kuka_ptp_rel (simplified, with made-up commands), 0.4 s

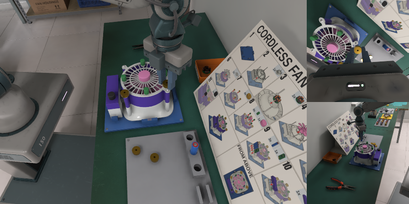R joints 19 28 34 90 -17 67 -35, 583 40 153, 0 -1 -100, 80 -60 1, 22. Torso joints 365. Camera 605 -335 542, -10 61 -78, 99 10 -5

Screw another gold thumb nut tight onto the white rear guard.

PTP_REL {A1 0.11, A2 2.86, A3 11.77, A4 0.23, A5 -6.62, A6 1.90, A7 -33.45}
GRIP(0.0)
